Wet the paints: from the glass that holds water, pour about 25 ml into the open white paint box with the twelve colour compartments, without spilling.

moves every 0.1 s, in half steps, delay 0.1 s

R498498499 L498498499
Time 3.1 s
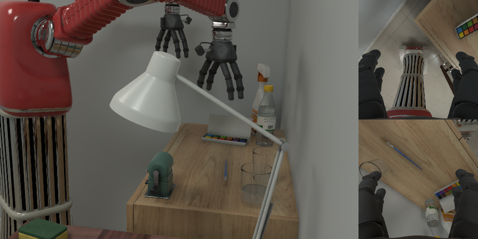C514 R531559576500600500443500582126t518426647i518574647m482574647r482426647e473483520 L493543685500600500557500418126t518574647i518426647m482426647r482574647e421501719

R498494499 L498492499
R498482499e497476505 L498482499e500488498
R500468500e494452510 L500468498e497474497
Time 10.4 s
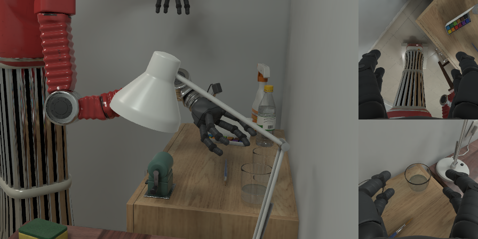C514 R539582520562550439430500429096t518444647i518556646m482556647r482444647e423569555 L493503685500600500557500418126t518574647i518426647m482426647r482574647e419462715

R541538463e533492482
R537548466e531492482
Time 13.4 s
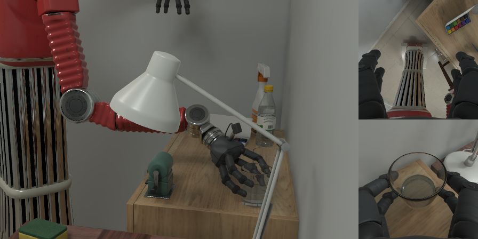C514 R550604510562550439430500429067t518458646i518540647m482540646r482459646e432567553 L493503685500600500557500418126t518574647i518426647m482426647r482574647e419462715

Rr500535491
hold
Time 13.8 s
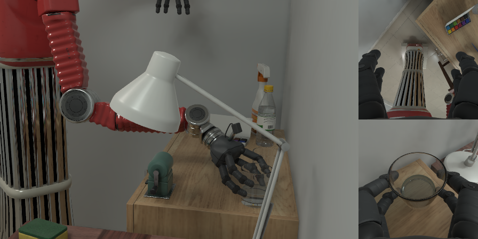C514 R550604510562550439430500429067t518458646i518540647m482540646r482459646e432567553 L493503685500600500557500418126t518574647i518426647m482426647r482574647e419462715

R496478501
R489462505500498500500e484500485
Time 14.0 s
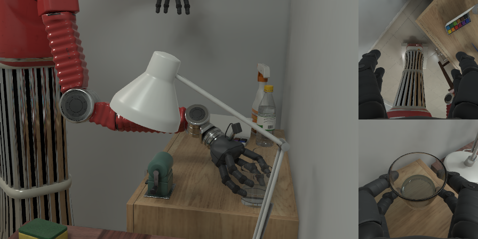C514 R550604510562550439430500429067t518458646i518540647m482540646r482459646e432567553 L493504685500600500557500418126t518574647i518426647m482426647r482574647e419462715

R480450509500494500500
R472446521500482498500
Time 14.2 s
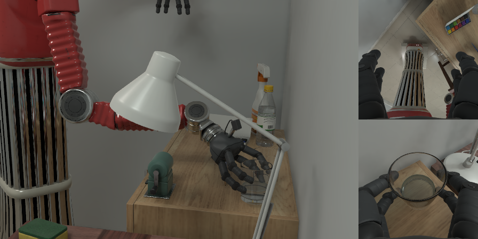C514 R549600511562550440430500428067t518458646i518540647m482540646r482459646e429567551 L493504685500600500557500418126t518574647i518426647m482426647r482574647e419462715

R467452535500472498500
R466464545502468500500
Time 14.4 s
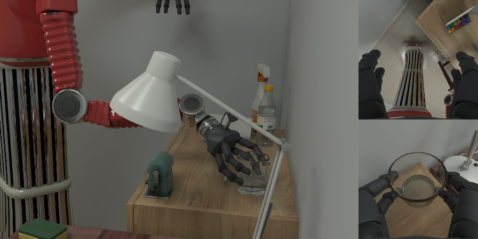C514 R546595513567550445436500423067t518458646i518540647m482540646r482459646e423567547 L493503685500600500557500418126t518574647i518426647m482426647r482574647e419462715

R467470551504466501500e442486448
R472476554507466502500e451480444
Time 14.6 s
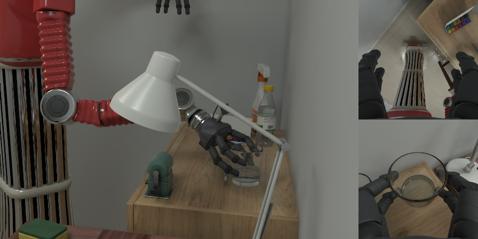C514 R542592519573550453445501416067t518458646i518540647m482540646r482459646e416566543 L493503685500600500557500418126t518574647i518426647m482426647r482574647e419462715

R475480558507466504500e460478446
R476484563509466504500e469478448
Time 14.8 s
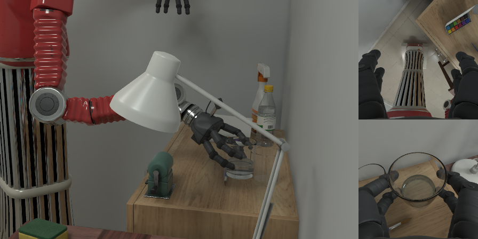C514 R540590525577552464456503410067t518458646i518540647m482540646r482459646e412564537 L493503685500600500557500418126t518574647i518426647m482426647r482574647e419462715

R480486569510468506500e479476449
R483486572510468508500e489476453
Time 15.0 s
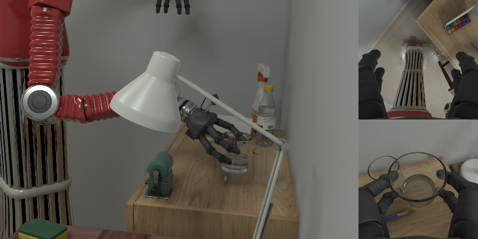C514 R538589530579554472464504407067t518458646i518540647m482540646r482459646e410563535 L493504685500600500557500418126t518574647i518426647m482426647r482574647e419462715

R485486574510468508500e498476457
R485490576510470508500e505478462
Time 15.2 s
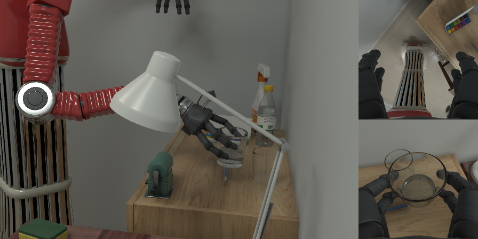C514 R536588540580558486478507403067t518458646i518540647m482540646r482459646e409559528 L493503685500600500557500418126t518574647i518426647m482426647r482574647e419462715

R486492579509472510500e515480468
R489492583509472510500e524482472
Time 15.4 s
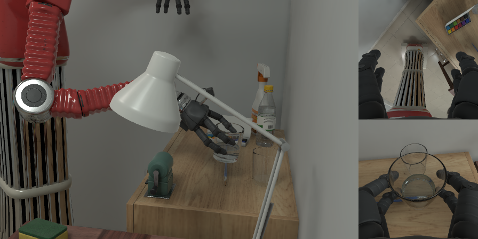C514 R534587548580560496487510401067t518458646i518540647m482540646r482459646e410557525 L493503685500600500557500418126t518574647i518426647m482426647r482574647e419462715

R492492584509474512500e532486478
R492492586509476512500e538490487
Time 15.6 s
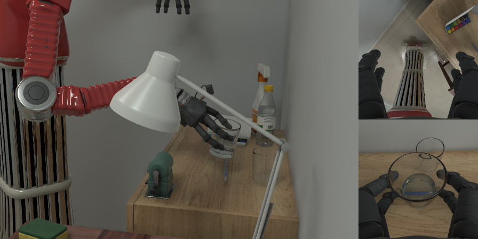C514 R534587555578563503494511401067t518458646i518540647m482540646r482459646e411556523 L493503685500600500557500418126t518574647i518426647m482426647r482574647e419462715

R495492590509476512500
R495494590510478514500
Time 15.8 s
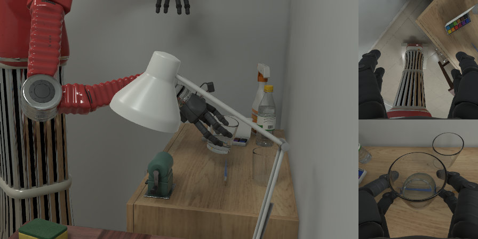C514 R533587567573567513504515401067t518458646i518540647m482540646r482459646e417555522 L493503685500600500557500418126t518574647i518426647m482426647r482574647e419462715

R498496587508480515500
R499496589508480515500e557502515
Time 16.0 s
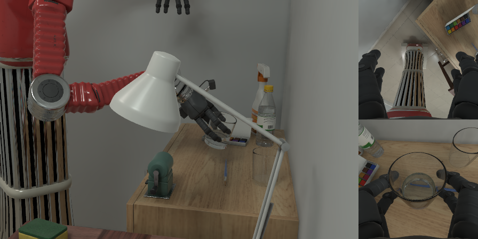C514 R532587576568570521511519402067t518458646i518540647m482540646r482459646e423556523 L493503685500600500557500418126t518574647i518426647m482426647r482574647e419462715

R502496592508482515500e563502522
R504496594508484517500
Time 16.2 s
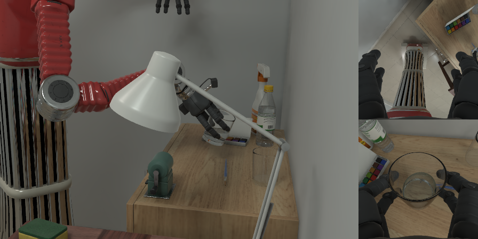C514 R532587586563573527517521404067t518458646i518540647m482540646r482459646e429556526 L493504685500600500557500418126t518574647i518426647m482426647r482574647e419462715

R505496596508486517500
R506496593506488517500
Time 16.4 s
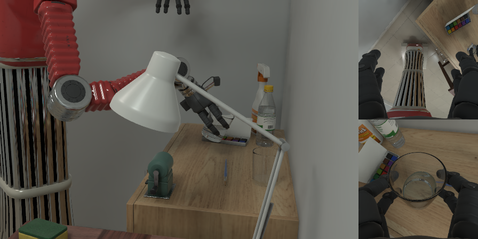C514 R533587596557576532520525405067t518458646i518540647m482540646r482459646e435557530 L493503685500600500557500418126t518574647i518426647m482426647r482574647e419462715

R507498595507488519500
R512498592507490519500
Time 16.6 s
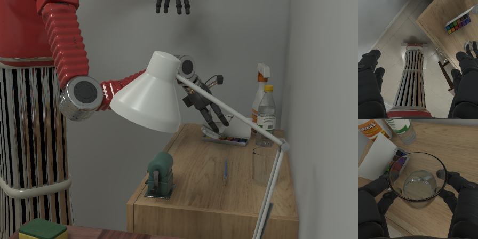C514 R533588606551578536522528407067t518458646i518540647m482540646r482459646e442558537 L493503685500600500557500418126t518574647i518426647m482426647r482574647e419462715

R512498590506492517500
R511498578506496515500
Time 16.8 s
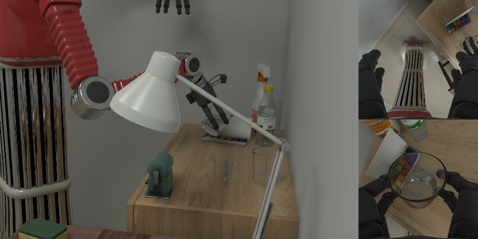C514 R535588616544581539523532408067t518458646i518540647m482540646r482459646e447559544 L493503685500600500557500418126t518574647i518426647m482426647r482574647e419462715

R508498560503498514500e538498548
R506496542502498510500
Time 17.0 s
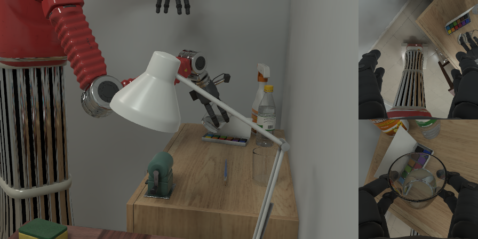C514 R536589623539582541523535409067t518458646i518540647m482540646r482459646e451559549 L493504685500600500557500418126t518574647i518426647m482426647r482574647e419462715

R504494524503500505500
R500496510
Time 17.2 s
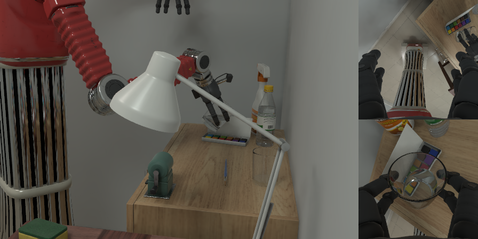C514 R537589627537583542522536409067t518458646i518540647m482540646r482459646e453559552 L493504685500600500557500418126t518574647i518426647m482426647r482574647e419462715

hold
hold
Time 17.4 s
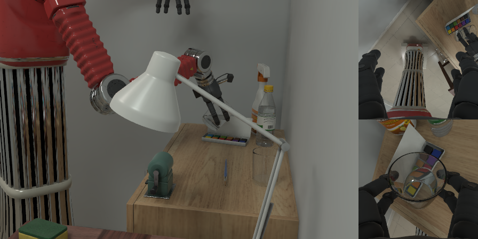C514 R537589628536583542522537409067t518458646i518540647m482540646r482459646e454559552 L493504685500600500557500418126t518574647i518426647m482426647r482574647e419462715

hold
R500498502501500504500
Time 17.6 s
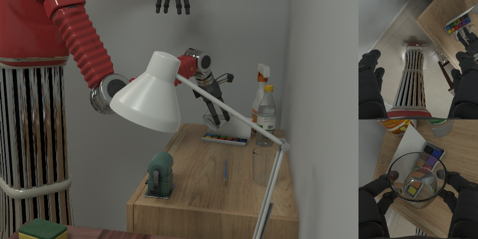C514 R537589628536583542522537409067t518458646i518540647m482540646r482459646e453559552 L493503685500600500557500418126t518574647i518426647m482426647r482574647e419462715

R502500508502500508500
R504504517503500514500
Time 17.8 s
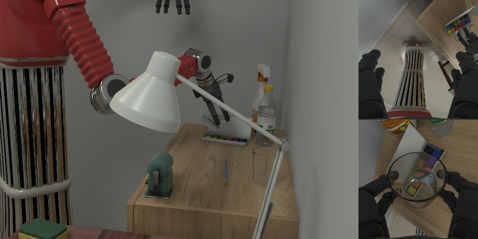C514 R537589629535584542521537410067t518458646i518540647m482540646r482459646e454558554 L493503685500600500557500418126t518574647i518426647m482426647r482574647e419462715

R506510525504500517500
R509514531505502521500
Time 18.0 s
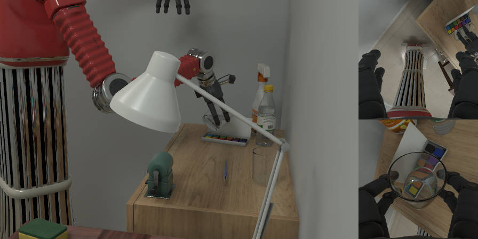C514 R537591631530585544519540410067t518458646i518540647m482540646r482459646e457558557 L493503685500600500557500418126t518574647i518426647m482426647r482574647e419462715

R509514529506502523500
R508512525508500523500
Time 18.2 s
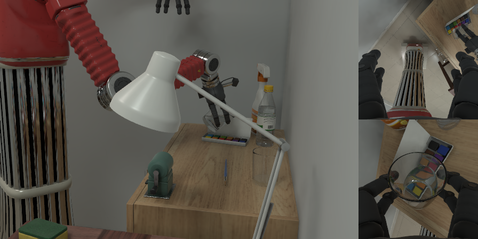C514 R539593634524586545515542411067t518458646i518540647m482540646r482459646e460557562 L493504685500600500557500418126t518574647i518426647m482426647r482574647e419462715

R507508519507500521500
R505504511504500517500
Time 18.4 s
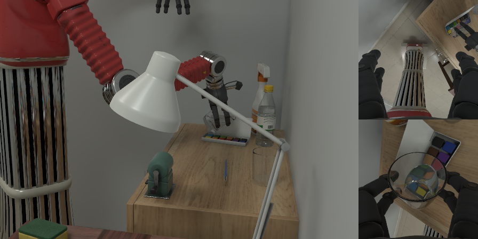C514 R539595637517587547512546412067t518458646i518540647m482540646r482459646e462556565 L493504685500600500557500418126t518574647i518426647m482426647r482574647e419462715

R503500503504500516500
R501498498503500512500
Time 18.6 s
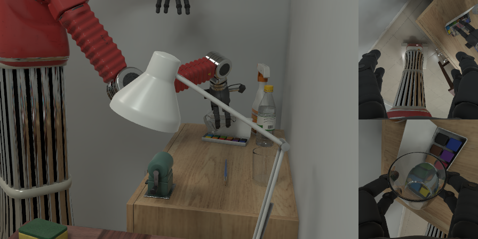C514 R540595638511587548509548412067t518458646i518540647m482540646r482459646e464554567 L493504685500600500557500418126t518574647i518426647m482426647r482574647e419462715

R501498498504500509500
R501496498504500507500
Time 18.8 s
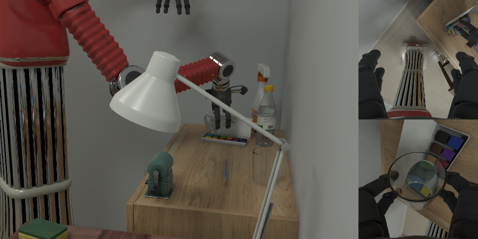C514 R540596638508587549507549413067t518458646i518540647m482540646r482459646e465554567 L493504685500600500557500418126t518574647i518426647m482426647r482574647e419462715

R500494498502500508500
R500492498502502508500
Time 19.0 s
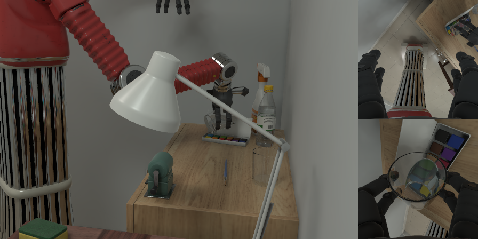C514 R540596638505586551505550414067t518458646i518540647m482540646r482459646e466553568 L493504685500600500557500418126t518574647i518426647m482426647r482574647e419462715

R500492498502500508500
R501490498502500508500
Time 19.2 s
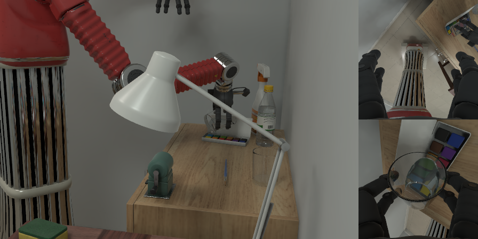C514 R540596638503586551503551414067t518458646i518540647m482540646r482459646e467553569 L493504685500600500557500418126t518574647i518426647m482426647r482574647e419462715

R501490498502500508500
R501490498502500510500
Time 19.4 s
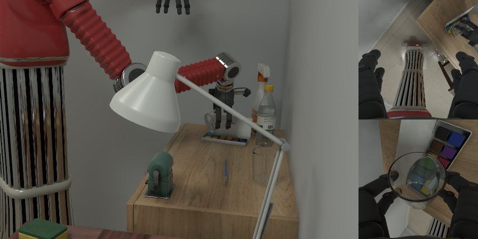C514 R540595638501586551503551414067t518458646i518540647m482540646r482459646e467552569 L493504685500600500557500418126t518574647i518426647m482426647r482574647e419462715

R500492498502500510500
R500492498504500507500
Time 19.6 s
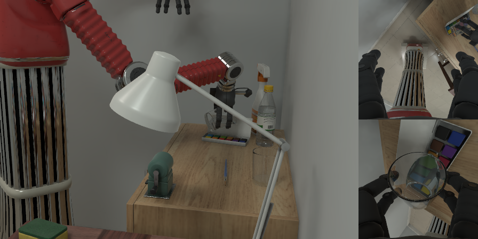C514 R541595638497585552500552415067t518458646i518540647m482540646r482459646e469551570 L493504685500600500557500418126t518574647i518426647m482426647r482574647e419462715

R500494498501500506500
hold
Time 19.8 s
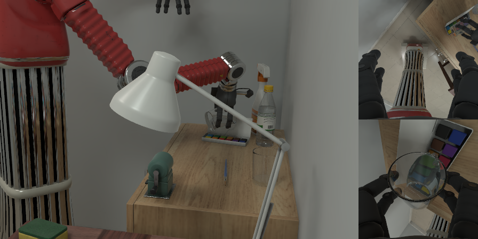C514 R541595638495585553499553415067t518458646i518540647m482540646r482459646e470550570 L493504685500600500557500418126t518574647i518426647m482426647r482574647e419462715

hold
hold
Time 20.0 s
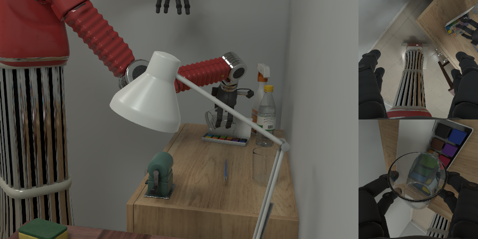C514 R541595638495585553498553415067t518458646i518540647m482540646r482459646e470550571 L493504685500600500557500418126t518574647i518426647m482426647r482574647e419462715

hold
hold
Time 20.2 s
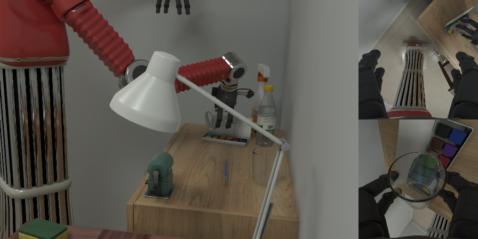C514 R541595638495585553499553415067t518458646i518540647m482540646r482459646e470550571 L493504685500600500557500418126t518574647i518426647m482426647r482574647e419462715

R500494498502500501500
hold
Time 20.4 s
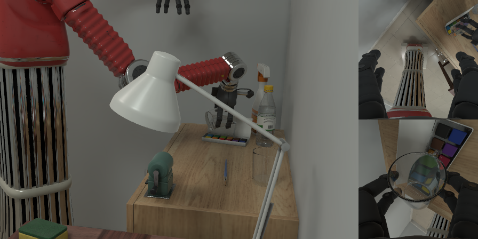C514 R541595638495585553499553415067t518458646i518540647m482540646r482459646e470550571 L493504685500600500557500418126t518574647i518426647m482426647r482574647e419462715

R500492498500500502500
R500492498500500502500
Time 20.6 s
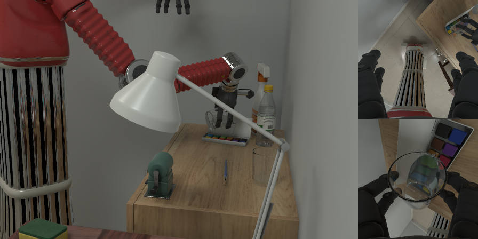C514 R541594638494584554498554416067t518458646i518540647m482540646r482459646e470550571 L493504685500600500557500418126t518574647i518426647m482426647r482574647e419462715

R498494499500500502500
hold
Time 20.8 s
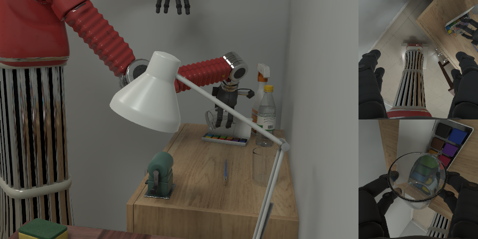C514 R541594638493584554498554416067t518458646i518540647m482540646r482459646e470550571 L493504685500600500557500418126t518574647i518426647m482426647r482574647e419462715

hold
hold
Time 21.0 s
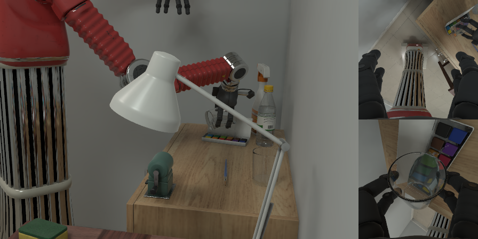C514 R541594638493584554498554416067t518458646i518540647m482540646r482459646e470550571 L493504685500600500557500418126t518574647i518426647m482426647r482574647e419462715

hold
R500494498
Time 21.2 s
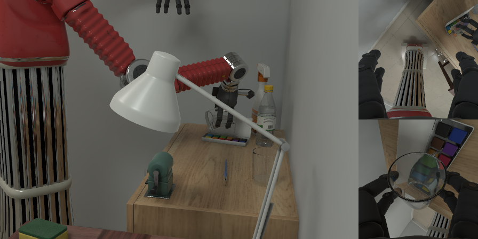C514 R541594638493584554498554416067t518458646i518540647m482540646r482459646e470550571 L493504685500600500557500418126t518574647i518426647m482426647r482574647e419462715

hold
hold
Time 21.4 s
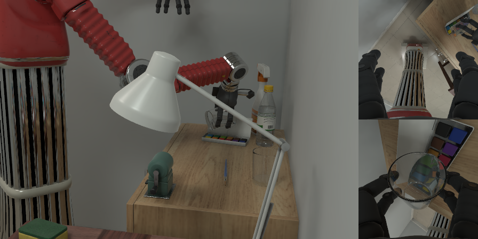C514 R541594638493584554498554416067t518458646i518540647m482540646r482459646e471550571 L493504685500600500557500418126t518574647i518426647m482426647r482574647e419462715

R496498499499500494500
R494500499497500488500
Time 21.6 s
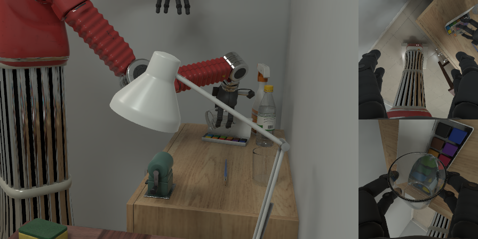C514 R541594638493584554498554416067t518458646i518540647m482540646r482459646e470550571 L493504685500600500557500418126t518574647i518426647m482426647r482574647e419462715

R492502500495500479500
R492504500491500473500
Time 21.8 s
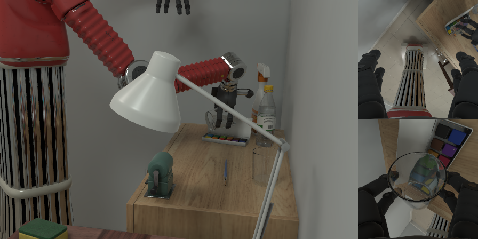C514 R541595638498585552501552415067t518458646i518540647m482540646r482459646e468552569 L493504685500600500557500418126t518574647i518426647m482426647r482574647e419462715

R492500502493500479500
R496494501497500488500
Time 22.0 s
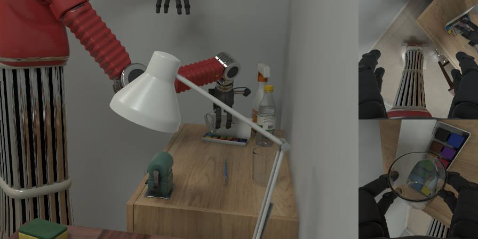C514 R540596638507587549506549413067t518458646i518540647m482540646r482459646e465554568 L493504685500600500557500418126t518574647i518426647m482426647r482574647e419462715

R498492499500500492500
R497492497498500490500
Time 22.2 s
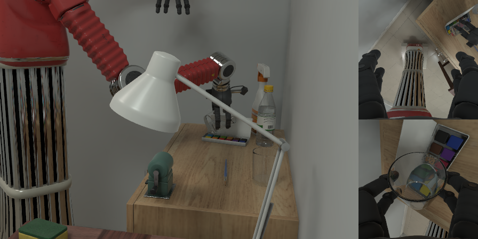C514 R540596638510587549507548413067t518458646i518540647m482540646r482459646e464555567 L493504685500600500557500418126t518574647i518426647m482426647r482574647e419462715

R491486490494500485500
R485480479492500477500
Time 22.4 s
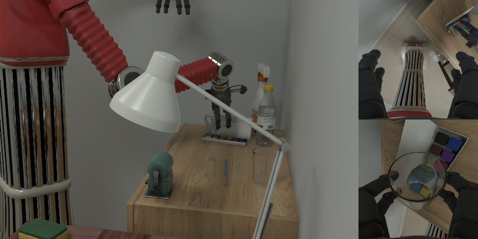C514 R540595638513587548509547412067t518458646i518540647m482540646r482459646e463555565 L493504685500600500557500418126t518574647i518426647m482426647r482574647e419462715

R479474458493500471500
R477472440492498469500e457512424
